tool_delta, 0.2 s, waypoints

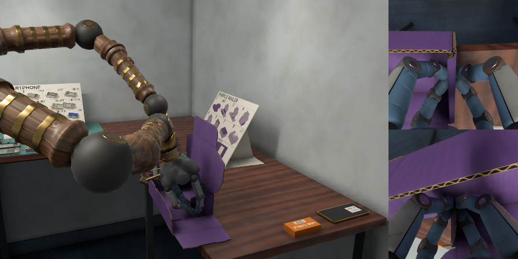R 5 516 1003, 38 92 1, 65 -27 71, 1, tips 0 -10 176, 11 2 177, 1 11 177, -10 -1 177. L -90 506 1186, 13 99 5, -90 10 42, 11, tips 0 15 171, 18 -3 169, 6 -16 169, -11 4 169. Base. Camera 538, 0 25 97, 100 -1 0

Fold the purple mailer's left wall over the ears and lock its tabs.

R495497494499503492499t500500499i500501500m500501500r500501500 L500500500500500500502t500501500i501500500m499498500r498500500 B500500500
